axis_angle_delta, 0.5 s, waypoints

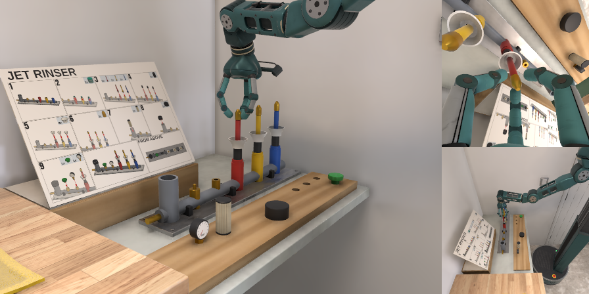R 626 98 197, -12 17 -98, -56 80 21, 29, tips 0 -23 152, 20 12 152, -19 11 152. Base. Camera -284 673 382, 84 -48 -25, -50 -87 0

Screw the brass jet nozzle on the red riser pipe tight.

position: 0.1 0.2 0.0; rotation: 0.00 -0.01 1.00 53.9; thumb: 0.0 0.1 0.0; index: 0.0 0.0 -0.1; middle: 0.0 0.0 0.0
base: 0.0 0.0 0.0
